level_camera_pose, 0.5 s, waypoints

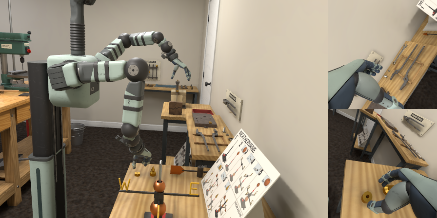R -82 527 1101, -18 96 19, 73 0 69, 46, tips 13 10 104, 20 69 105, 6 69 105, -8 34 55. L 106 168 1537, -1 100 0, -98 -1 21, 81, tips 13 10 103, 18 -89 104, 3 -89 105, -11 -90 102. Base. Camera 582, 1 23 97, 100 -5 0
R479632525482596519573500569046t500500500i500500500m500500500r500500500 L527542634499600500402499521081t500500500i500500500m500500500r500500500 B500500500

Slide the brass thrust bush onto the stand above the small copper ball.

R477640525482596519573501569039t500505500i500495500m500495500
